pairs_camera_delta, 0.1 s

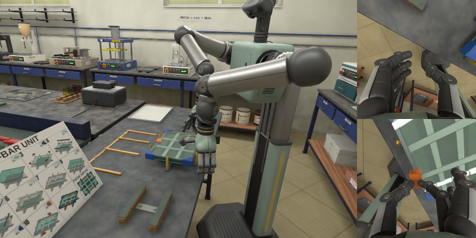R 104 68 1122, -4 93 36, -83 -24 51, 5, tips 0 -13 145, 23 78 145, 0 10 147, -23 78 145. L 92 184 834, -2 94 35, -15 -35 92, 20, tips 0 20 145, 23 -18 147, 0 -18 147, -23 -18 147. Base. Camera 1456, 3 -93 -36

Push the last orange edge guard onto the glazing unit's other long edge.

R: position x=+13 y=+25 z=-16 rotation rx=-0.2 ry=-12.4 rz=-4.7 grip=-5 thumb thumb_x=+0 thumb_y=+27 thumb_z=-15 index index_x=+0 index_y=+0 index_z=+0 middle middle_x=+0 middle_y=-37 middle_z=-25 ring ring_x=+0 ring_y=+0 ring_z=+0 | L: position x=+0 y=+0 z=+0 rotation rx=-0.1 ry=+0.0 rz=+0.0 thumb thumb_x=+0 thumb_y=+0 thumb_z=+0 index index_x=+0 index_y=+0 index_z=+0 middle middle_x=+0 middle_y=+0 middle_z=+0 ring ring_x=+0 ring_y=+0 ring_z=+0
